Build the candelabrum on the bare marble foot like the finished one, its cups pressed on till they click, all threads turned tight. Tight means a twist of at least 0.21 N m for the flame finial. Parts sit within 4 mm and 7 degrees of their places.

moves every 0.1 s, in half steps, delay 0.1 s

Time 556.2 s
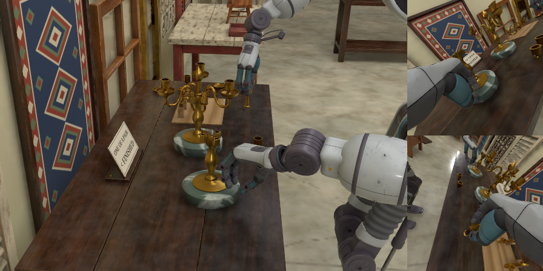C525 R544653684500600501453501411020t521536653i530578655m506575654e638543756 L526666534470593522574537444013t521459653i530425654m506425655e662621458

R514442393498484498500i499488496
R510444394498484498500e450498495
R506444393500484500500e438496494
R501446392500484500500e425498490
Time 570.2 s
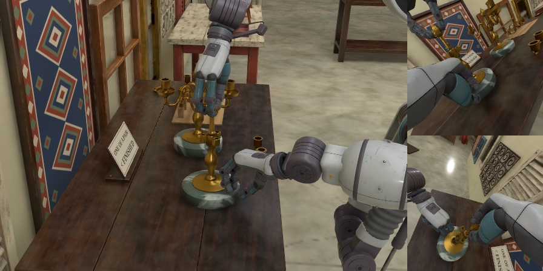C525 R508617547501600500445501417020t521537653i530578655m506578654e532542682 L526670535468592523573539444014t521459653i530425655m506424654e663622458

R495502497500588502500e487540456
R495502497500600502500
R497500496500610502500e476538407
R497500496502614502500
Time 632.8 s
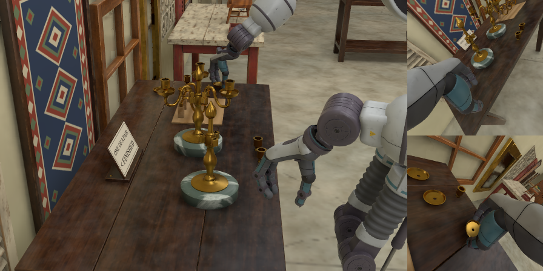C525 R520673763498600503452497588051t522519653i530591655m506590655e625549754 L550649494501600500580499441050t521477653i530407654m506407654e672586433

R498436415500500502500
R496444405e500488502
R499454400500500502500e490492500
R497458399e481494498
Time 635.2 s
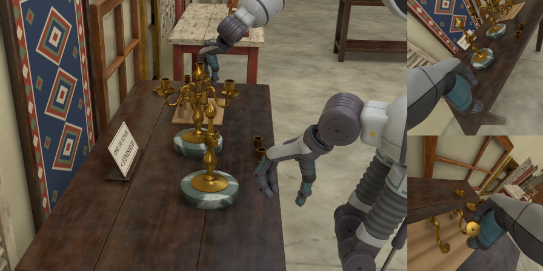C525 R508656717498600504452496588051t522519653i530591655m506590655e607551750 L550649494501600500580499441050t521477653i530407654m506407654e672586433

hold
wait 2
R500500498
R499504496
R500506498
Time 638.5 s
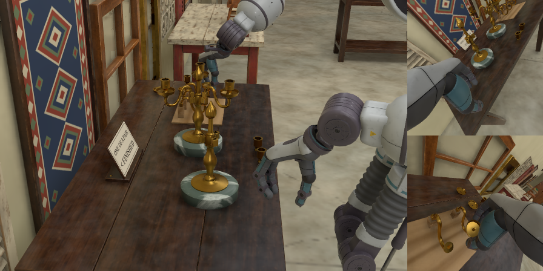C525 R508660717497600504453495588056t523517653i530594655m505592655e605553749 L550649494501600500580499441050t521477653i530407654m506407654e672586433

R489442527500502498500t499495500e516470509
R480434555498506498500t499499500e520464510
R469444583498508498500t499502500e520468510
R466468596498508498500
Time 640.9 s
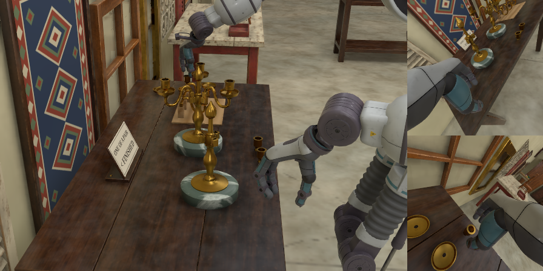C525 R486668774500600500469500595058t522518653i530596655m505596655e595557744 L550649494501600500580499441050t521477653i530407654m506407654e672586433

R500530498t500504500i500495500m500494500
R500512500t500504500i500495500m500494500
Rt500504500i500495500m500494500
Rt500504500i500495500m500494500
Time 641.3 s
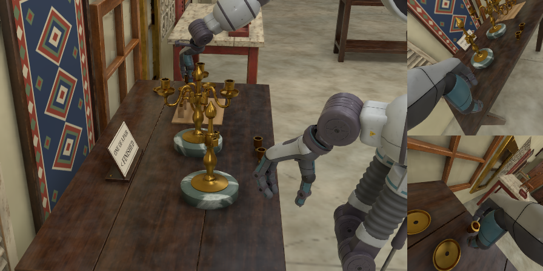C525 R486672773500600500469500595046t522523653i530590655m506588655e594559743 L550649494501600500580499441050t521477653i530407654m506407654e672586433

Rt500505500i500495500m500494500
Rt499505500i500495500m500494500
Rt499505500i500495500m500494500
Rt500505500i500495500m500494500
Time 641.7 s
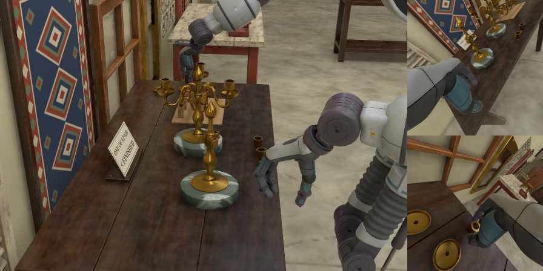C525 R486672773500600500469500595035t521527653i530585655m506582655e594559743 L550649494501600500580499441050t521477653i530407654m506407654e672586433

Rt500505500i500495500m500494500
Rt500505500i500495500m500494500
Rt500506500i500495500m500494500
Rt500506500i500494500m500494500
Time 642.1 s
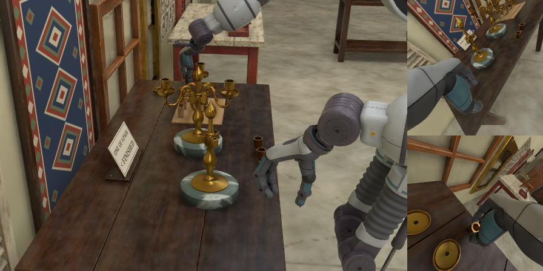C525 R486672773500600500469500595022t521533654i530579655m506574655e594559743 L550649494501600500580499441050t521477653i530407654m506407654e672586433

Rt500502499i500499499m500498499
Rt501509498i500494498m500497498
Rt501517495i500490496m501496497
R500500500t502523494i499486496m501493497
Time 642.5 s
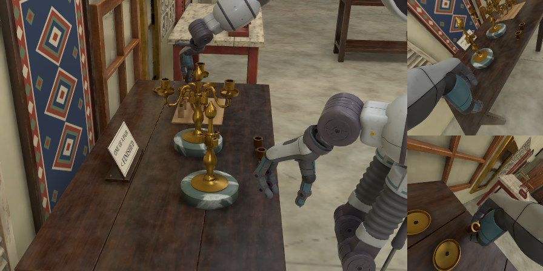C525 R486672773500600500469500595019t522535653i530578655m505571654e594559743 L550649494501600500580499441050t521477653i530407654m506407654e672586433

Rt502521494i499485495
hold
Rm500493497
hold
hold
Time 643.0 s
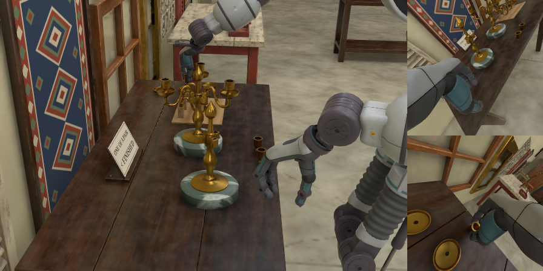C525 R486672773500600500469500595017t521537653i530578655m506571654e594559743 L550649494501600500580499441050t521477653i530407654m506407654e672586433

R502482498e505484505
R505460493e514472511
R513432475498500502500e535460522
R530422455
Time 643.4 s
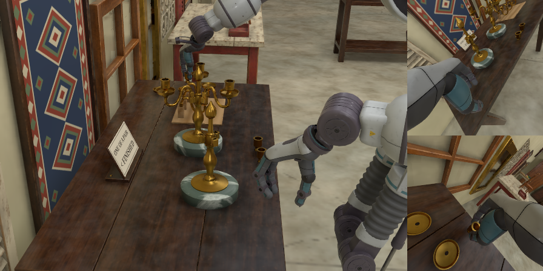C525 R487667773500600501469499595017t521537653i530578655m505571654e595556744 L550649494501600500580499441050t521477653i530407654m506407654e672586433

R540420435
R547428426500500500500
R551442417500500500500
R554452412
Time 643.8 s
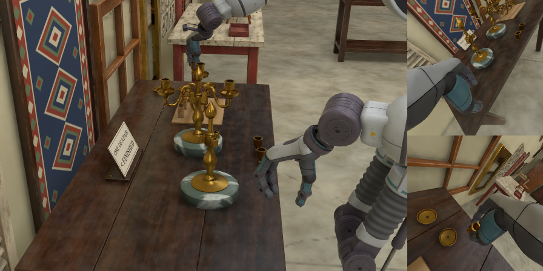C525 R496651758498600501469499595017t521537653i530578655m505571654e608548750 L550649494501600500580499441050t521477653i530407654m506407654e672586433

R557464405498500500500e539480513
R559474403e532484510
R558484401498500500500e524492508
R559496403500500500500e517500505
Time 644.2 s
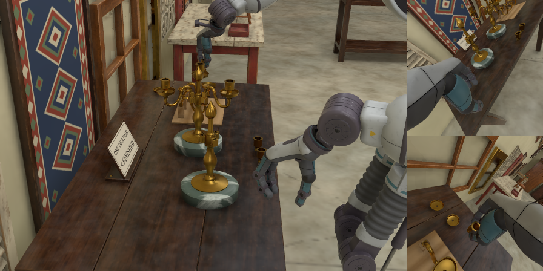C525 R506645741497600501469498595017t521537653i530578655m505571654e614545752 L550649494501600500580499441050t521477653i530407654m506407654e672586433

R557506405e509506502
R551510415500500500500e502506500
R539518437
R523512461498500500500
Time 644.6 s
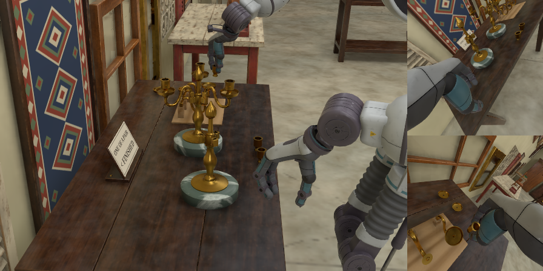C525 R517646723496600501469497595017t521537653i530578655m505571654e616546753 L550649494501600500580499441050t521477653i530407654m506407654e672586433

R513510481
hold
hold
hold
R485500495498500498500
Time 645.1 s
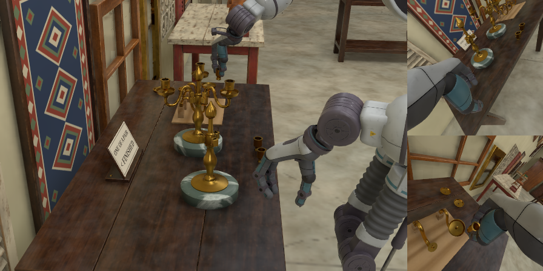C525 R519648720496600501469498595017t521537653i530578655m505571654e616547753 L550649494501600500580499441050t521477653i530407654m506407654e672586433

R471504489497500496500
R456508484497500493500
R454510482497500493500
R463512487
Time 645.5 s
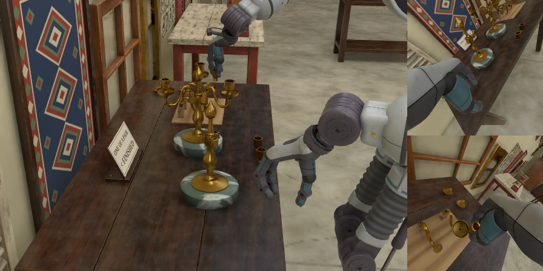C525 R514649718498600499469501595017t521537653i530578655m505571654e611548751 L550649494501600500580499441050t521477653i530407654m506407654e672586433

R482514493498500498500
R496510499
hold
hold
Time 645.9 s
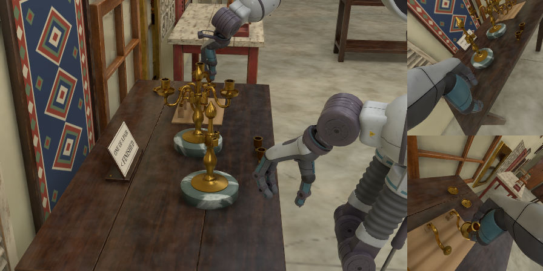C525 R509651716500600497469503595017t521537653i530578655m505571654e606550749 L550649494501600500580499441050t521477653i530407654m506407654e672586433

hold
hold
hold
R498500502500500502500
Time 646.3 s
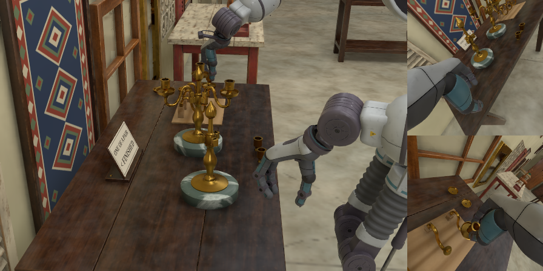C525 R509651716500600497469503595017t521537653i530578655m505571654e606550749 L550649494501600500580499441050t521477653i530407654m506407654e672586433

R498502502
R498506502
R500508500
R500508500
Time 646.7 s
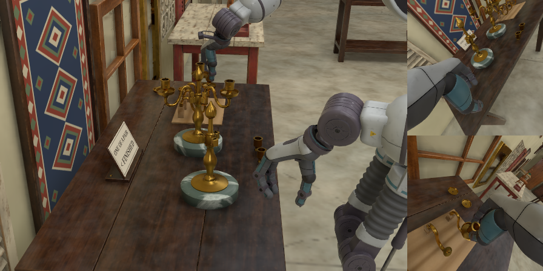C525 R509652717499600497469503595017t521537653i530578655m505571654e606550749 L550649494501600500580499441050t521477653i530407654m506407654e672586433

R500508500e494496499
R500508500
R500506500
hold
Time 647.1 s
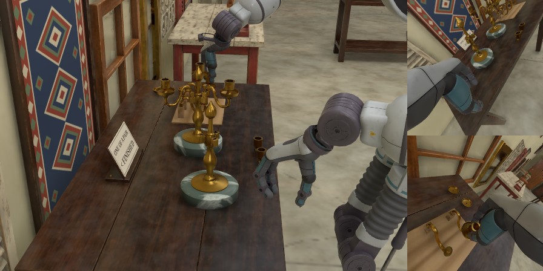C525 R509654717499600497469503595017t521537653i530578655m505571654e605550749 L550649494501600500580499441050t521477653i530407654m506407654e672586433

hold
R500502498t502524492i499481493
R500506498t504535486i499475490m501490495
R500510500t504536486i499474490m501489495
R502512500t504536485i499473489m501488495
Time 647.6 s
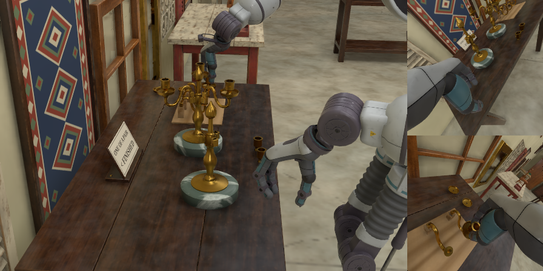C525 R509654717499600497469502595016t521538653i530578654m505571654e604550749 L550649494501600500580499441050t521477653i530407654m506407654e672586433

R502518500
R502522502
R502524502
R502528502
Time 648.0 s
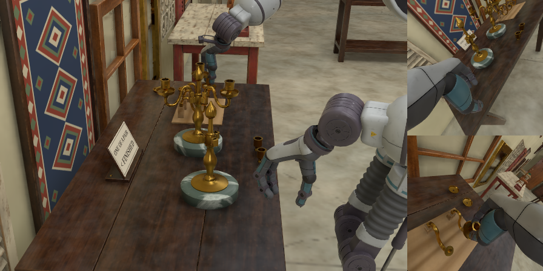C525 R509655717499600497469502595016t521537652i529577654m505570654e604551749 L550649494501600500580499441050t521477653i530407654m506407654e672586433

R502530502t505537485i500474490m502488494
R502530502
hold
hold
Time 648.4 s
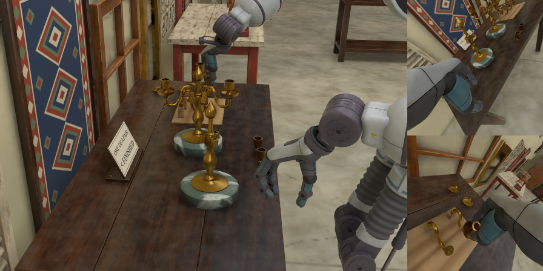C525 R509656717498600498469502595016t521537652i528577654m505570654e604552749 L550649494501600500580499441050t521477653i530407654m506407654e672586433

hold
R498508502t504534487i501476491m501489495
R496492503t504532488i501477492
R496490501t504530490i500478493m501490496
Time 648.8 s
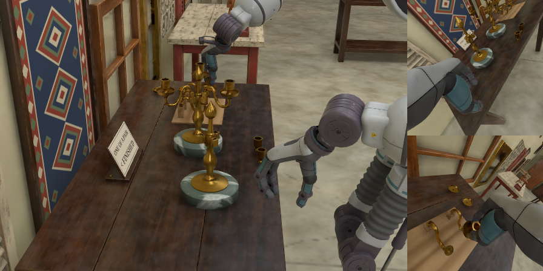C525 R509656717499600498469502595016t521537652i530577654m505570654e604551749 L550649494501600500580499441050t521477653i530407654m506407654e672586433

Rt503529490i499479493
Rt503528491i498480493m501491496
hold
R500502500t503528491
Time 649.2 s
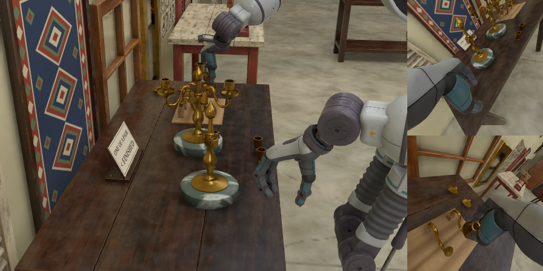C525 R509655717499600497469502595016t522537653i530577655m505570654e605551749 L550649494501600500580499441050t521477653i530407654m506407654e672586433

Ri499481493
Rt503527491i500481493
R500500500
R498496500
R496494501500500502500
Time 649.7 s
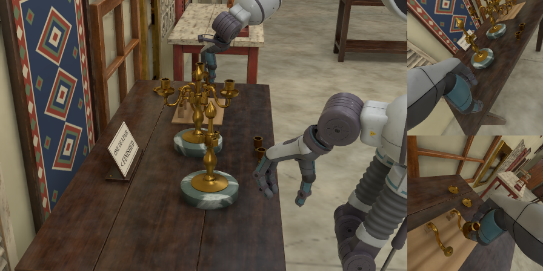C525 R509654717499600497469502595016t522537653i531577655m505570654e605551749 L550649494501600500580499441050t521477653i530407654m506407654e672586433

R496492501
R500492500
R500490500
R500488500
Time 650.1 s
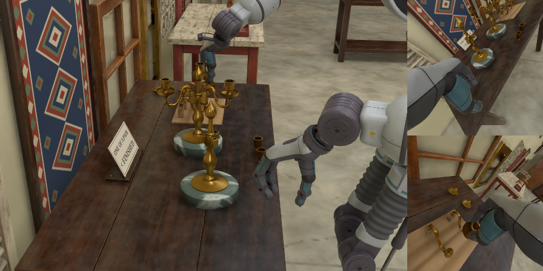C525 R508653717498600497469502595016t522537653i531577655m505570654e605551749 L550649494501600500580499441050t521477653i530407654m506407654e672586433

R500488498
R500488500
R502488500
R500488500
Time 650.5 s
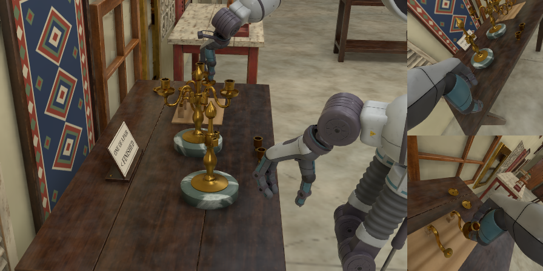C525 R508651717498600497469502595016t522537653i531577655m505570654e606550749 L550649494501600500580499441050t521477653i530407654m506407654e672586433

Re498492500
hold
R500498500
hold
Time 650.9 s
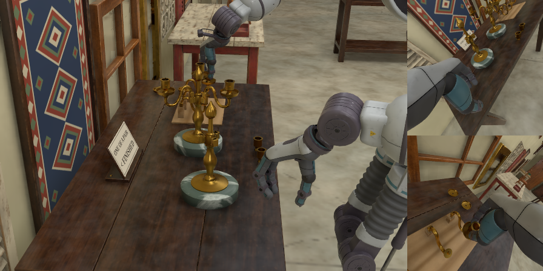C525 R508650717498600497469502595016t522537653i531577655m505570654e606549750 L550649494501600500580499441050t521477653i530407654m506407654e672586433

hold
R502496500
R500488500500498500500
R493466493500490500500
R485444487500480500500
R472428471500470500500
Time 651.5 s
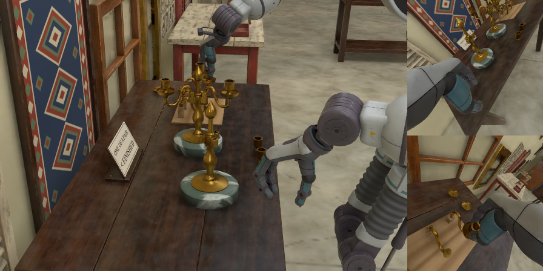C525 R508647716499600497467502594016t522537653i531577655m505570654e606548750 L550649494501600500580499441050t521477653i530407654m506407654e672586433

R461426459500462500500e498472502
R451428448498456500500e489474498
R451434444498456500500e487476498
R450436442498456500500e483480495
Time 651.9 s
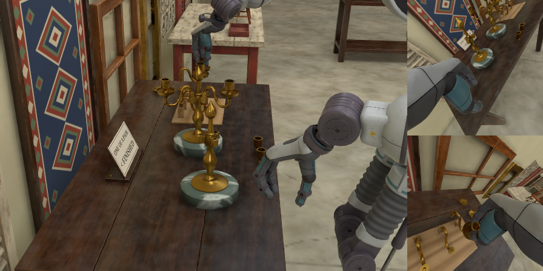C525 R501633709500600497445502583016t522537653i531577655m505570654e606543750 L550649494501600500580499441050t521477653i530407654m506407654e672586433

R454440440498456500500e478482494
R453438438498458502500e476480492
R455442433498458502500
R454442429498456500500
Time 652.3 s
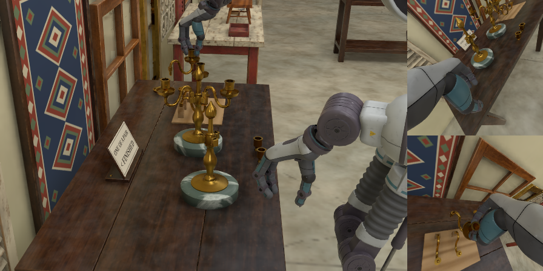C525 R490620696501600497420502560016t522537653i531577655m505570654e600538749 L550649494501600500580499441050t521477653i530407654m506407654e672586433

R454446429498456500500
R455450427498456500500
R457452425498458500500e460480481
R459452422498458500500e455478478
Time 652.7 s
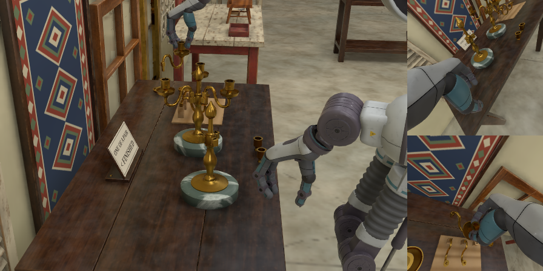C525 R481609681502600497406503533016t522537653i531577655m505570654e593535746 L550649494501600500580499441050t521477653i530407654m506407654e672586433

R460456420498458500500e455480478
R462462418498456500500e453486477
R463462415498456500500e450486473
R465464415498456500500e449484469
